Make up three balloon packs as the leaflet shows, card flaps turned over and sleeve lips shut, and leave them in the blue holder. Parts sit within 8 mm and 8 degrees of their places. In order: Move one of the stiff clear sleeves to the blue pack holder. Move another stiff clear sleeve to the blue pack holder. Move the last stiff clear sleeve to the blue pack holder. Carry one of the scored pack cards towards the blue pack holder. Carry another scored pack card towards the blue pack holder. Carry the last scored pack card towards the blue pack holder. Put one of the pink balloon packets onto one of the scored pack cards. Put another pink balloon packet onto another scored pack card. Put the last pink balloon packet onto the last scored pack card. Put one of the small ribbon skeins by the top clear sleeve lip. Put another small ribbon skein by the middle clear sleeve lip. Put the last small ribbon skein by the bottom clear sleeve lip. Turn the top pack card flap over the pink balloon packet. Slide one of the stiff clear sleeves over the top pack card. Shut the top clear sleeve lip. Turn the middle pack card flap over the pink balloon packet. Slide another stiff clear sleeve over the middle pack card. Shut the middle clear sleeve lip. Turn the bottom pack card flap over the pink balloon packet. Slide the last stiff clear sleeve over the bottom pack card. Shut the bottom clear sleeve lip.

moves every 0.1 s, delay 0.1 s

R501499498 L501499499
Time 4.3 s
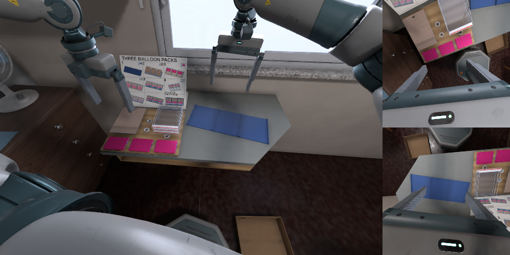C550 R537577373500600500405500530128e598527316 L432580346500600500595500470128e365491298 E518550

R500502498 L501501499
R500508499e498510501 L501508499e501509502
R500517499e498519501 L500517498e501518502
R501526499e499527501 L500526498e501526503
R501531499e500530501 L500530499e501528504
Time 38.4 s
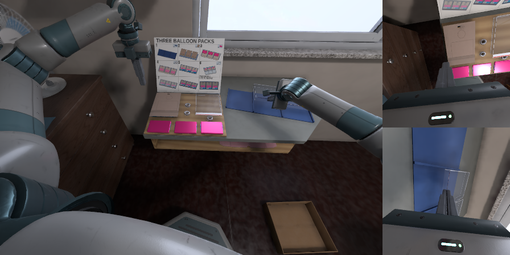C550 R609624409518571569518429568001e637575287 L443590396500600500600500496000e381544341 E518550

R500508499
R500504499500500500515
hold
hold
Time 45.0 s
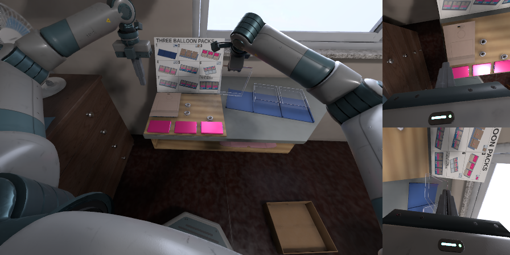C550 R552578412512571570513429569001e607554314 L444590396500600500600500496000e382544341 E518550

R562501504500508500500
R550502528500506500500
R532503552
R517504564
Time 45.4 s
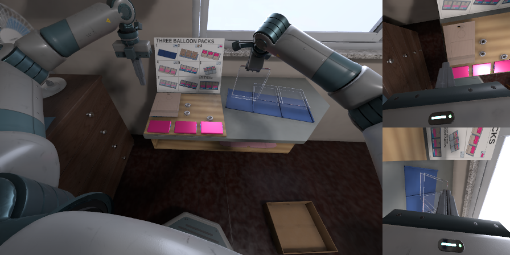C550 R568578416517571569518429569001e614554310 L444590396500600500600500496000e381544341 E518550

R508504567
R505504565501500499500
R504508554
R502515538
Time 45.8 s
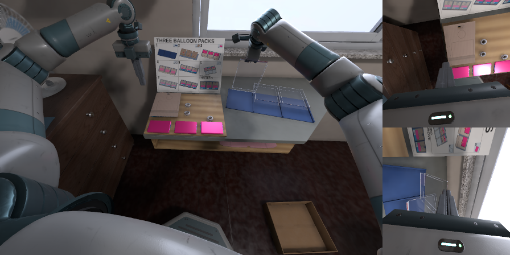C550 R572581438517572568518430569001e600551317 L444590396500600500600500496000e381544341 E518550

R497520510
R492521480
R487518455e536527485
R485515439
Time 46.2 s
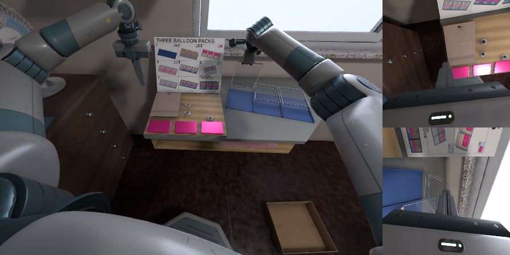C551 R571587441518571568518429568001e594552319 L444590396500600500600500496000e382544341 E518550

R482516432
R482518430
R482527433
R484535438
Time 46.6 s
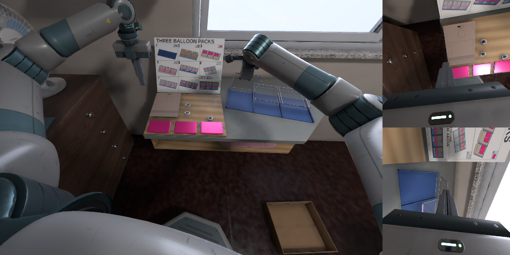C550 R565593420518570569518428568001e609561312 L444590396500600500600500496000e381544341 E518550

R489545457
R495551481
R503551510
R508546531
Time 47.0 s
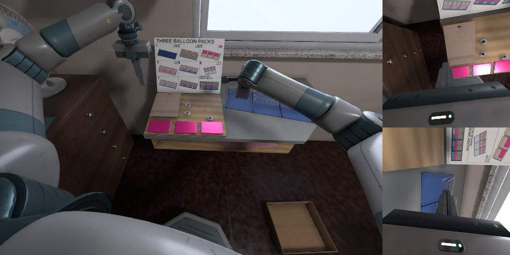C550 R562610408518570569518429568001e614573307 L444590396500600500600500496000e381544341 E518550

R510535537
R509525533
R506515521
R503507510
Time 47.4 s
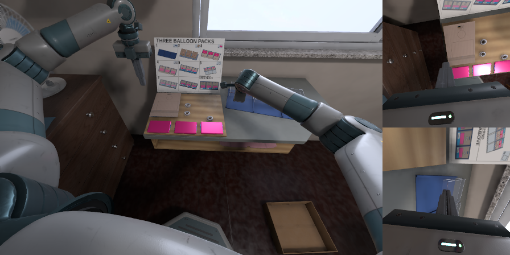C550 R565620419518571568518429569001e610576308 L444591396500600500600500496000e382544341 E518550

hold
R501499500
hold
hold
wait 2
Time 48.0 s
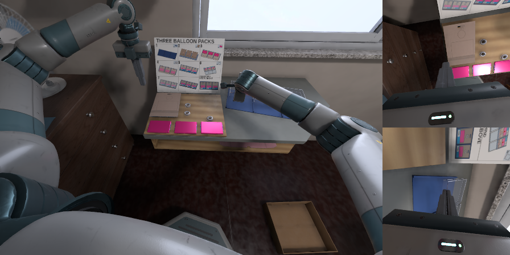C550 R565621420518571569518429568001e608577309 L444590396500600500600500496000e381544341 E518550

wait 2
R500504498
R499509498
R499514498
R500513498
hold
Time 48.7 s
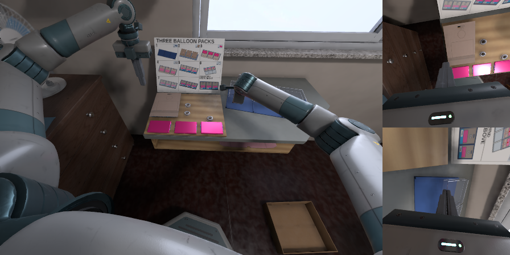C550 R565624420518571569518429568001e608578309 L444590396500600500600500496000e381544341 E518550

R501503499500500500515
R501500499
hold
hold
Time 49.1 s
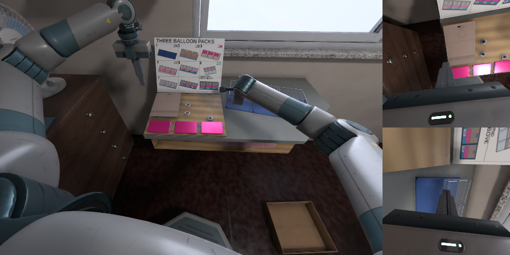C550 R565626420518571569518429568001e608580309 L444590396500600500600500496000e382544341 E518550

hold
hold
R500498497
R498490490
R494482482
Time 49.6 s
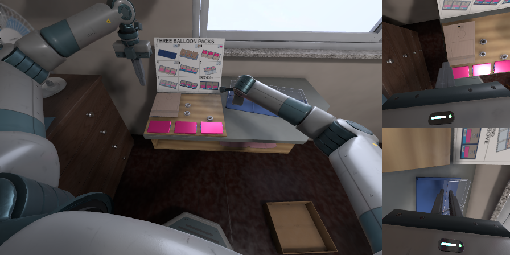C550 R565626420518571569518429568016e608580308 L444590396500600500600500496000e381544341 E518550

R483475472
R470475465500498500500
R455482464500497500500
R445489466500496500500
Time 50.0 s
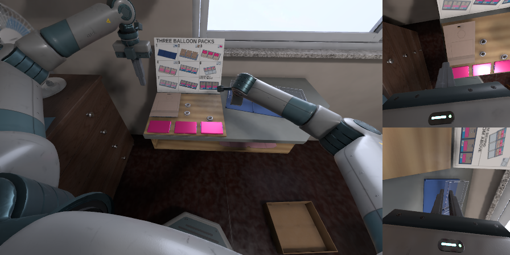C550 R556618410517570569517429568016e610578308 L444590396500600500600500496000e381544341 E518550

R438495468499495500500
R436498469499495500500 L502500499
R436498469499495500500 L509507501
R437498469500495500500 L519517503
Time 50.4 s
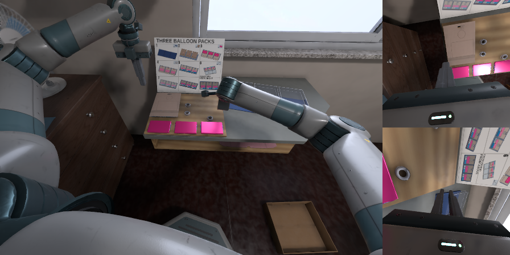C550 R538617401513571569513429570016e604578311 L444591396500600500600500496000e382544341 E518550

R437498469500495500500 L531530506
R437498469500495500500e462494516 L539539508
R437498469500495500500e460488517 L543546509
R437497469500495500500e460478518 L542550509
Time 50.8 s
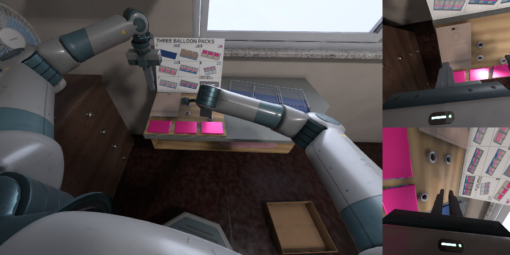C550 R514617389509571570509429570016e589578317 L456603399500600499600500496000e390549347 E518550

R436498469500495500500e457472518 L534554507
R437499469500495500500e455473516 L525555505
R441505473499495500500e454486511 L514548502
R448512479499496500500e458499506 L507537500
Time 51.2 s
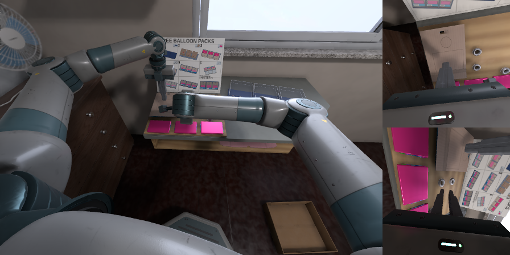C550 R493617379505570571504429570016e574570322 L465621401500600499600500496000e397557350 E518550

R464518490e470510501 L502525499
R480521499500498501500 L501516499
R493515503
hold
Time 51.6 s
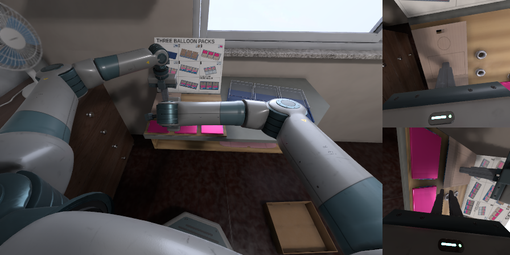C550 R484623378503571571503429571016e566572323 L466627401500600500600500496000e398560350 E518550

hold
hold
hold
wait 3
R500504501
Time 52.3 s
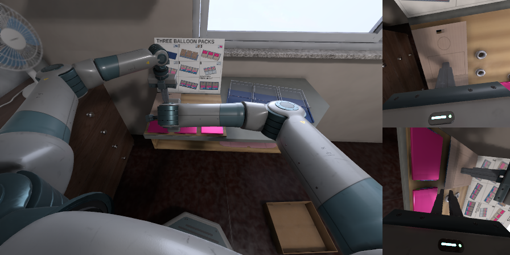C550 R484624378503571571503429571016e566574323 L466628402500600500600500496000e398560351 E518550

R500508503
R500510503
R501507503
R501504503
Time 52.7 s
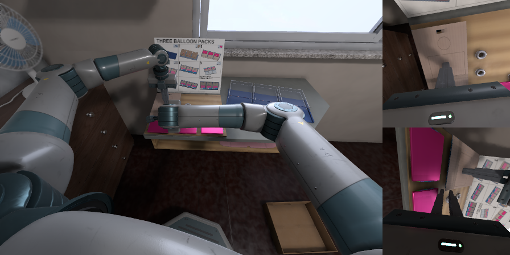C550 R484627379503571571503429571016e566575323 L466628402500600500600500496000e398560351 E518550

R501502504
R501500504
R501498503
R500493502
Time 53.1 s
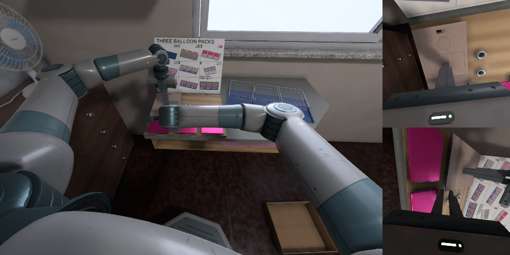C550 R484628381503571571503429571016e566575322 L466628402500600500600500496000e398560351 E518550

R500487503
R500481506
R499479510
R496485517
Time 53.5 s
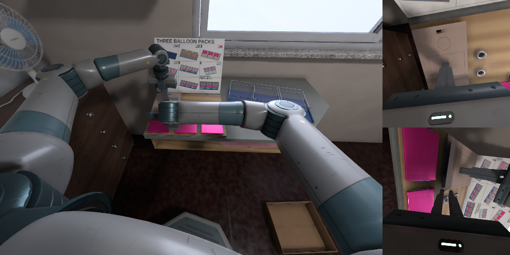C550 R484623382502571570503429571016e566573323 L466628402500600500600500496000e398560351 E518550

R494494521
R492502513
R492506502501500500500
R495506495
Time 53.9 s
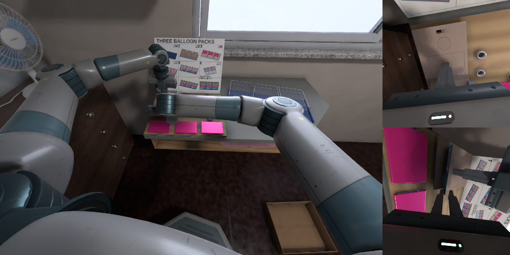C550 R482622387503571570503430571016e563571324 L466628402500600500600500496000e398560350 E518550

hold
hold
hold
hold
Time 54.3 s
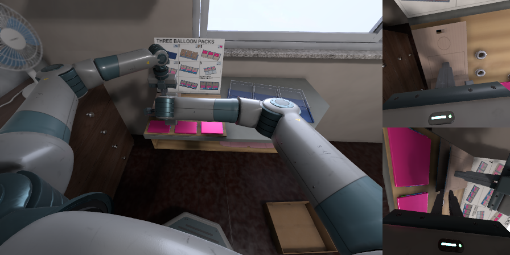C550 R480623386503571571503429571016e562572323 L466628402500600500600500496000e398560350 E518550

R500499499500500500484
hold
hold
hold
